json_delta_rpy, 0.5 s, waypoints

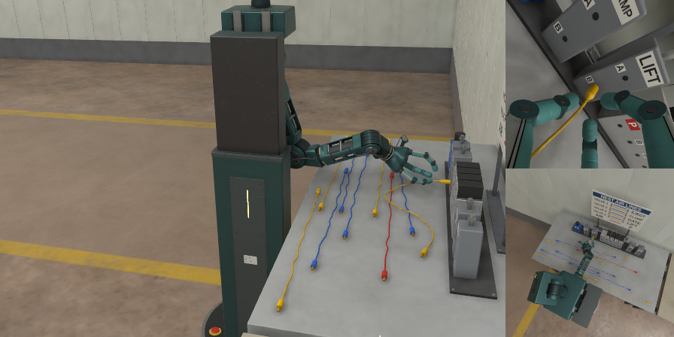R 115 -551 67, 3 -91 -41, -86 -23 46, 31, tips 0 -24 153, 20 12 152, -21 12 153. Base. Camera -1704 -534 874, 87 29 -40, 30 -95 -4

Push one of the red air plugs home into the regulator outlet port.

{"arm": {"position": {"x": 146.6, "y": 62.6, "z": 48.0}, "rotation": {"roll": 3.8, "pitch": 0.3, "yaw": 27.4}, "index": {"index_x": -0.3, "index_y": -0.3, "index_z": -0.1}, "middle": {"middle_x": -0.4, "middle_y": 0.6, "middle_z": 0.1}}}
